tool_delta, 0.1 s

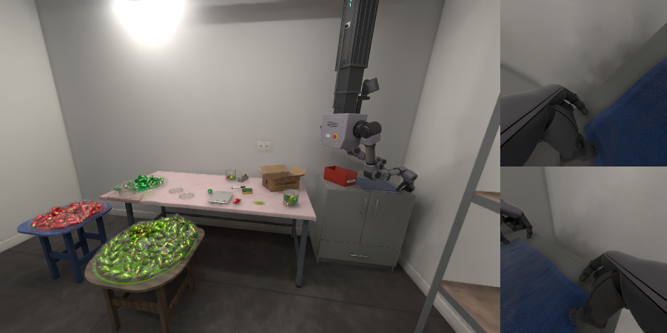R 1317 578 1460, -16 86 48, 98 8 19, 32, tips 15 14 124, 23 78 126, 5 44 74, -11 40 66, -27 38 60. L 1370 574 1744, 1 99 14, -99 -1 15, 32, tips 15 -14 124, 23 -79 126, 5 -44 74, -11 -40 66, -27 -38 60. Base. Camera 1391, 1 26 97, 100 -2 0

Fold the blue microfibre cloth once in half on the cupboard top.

R497501505500500500500t500500501i500500500m500500500l500500500 L501500506500500500499t500499500i500501500m500500500r500500500l500500501
